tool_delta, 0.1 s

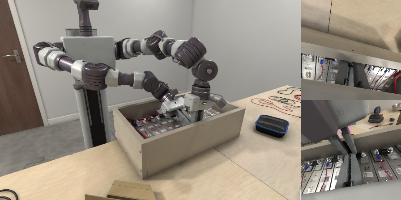R 158 335 550, 50 39 -77, -84 0 -55, 4. L 166 342 535, -8 99 -11, -85 -13 -50, 14. Camera 443, 0 38 93, 100 1 0

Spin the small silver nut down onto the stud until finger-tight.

R499500501500500500496 L494501499500500499499
